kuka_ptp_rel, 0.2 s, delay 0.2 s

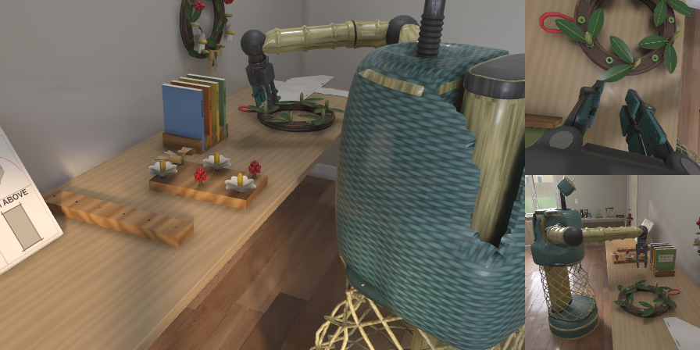R joints 103 46 77 99 81 99 129, 796 -305 136, 8 -37 -93, -98 -21 -1, 38. Torso joints 559. Base. Camera -457 965 684, 64 -64 -43, -70 -71 2

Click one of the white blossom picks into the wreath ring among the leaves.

PTP_REL {A1 0.10, A2 -1.52, A3 0.49, A4 4.16, A5 -0.30, A6 -1.02, A7 -1.49}
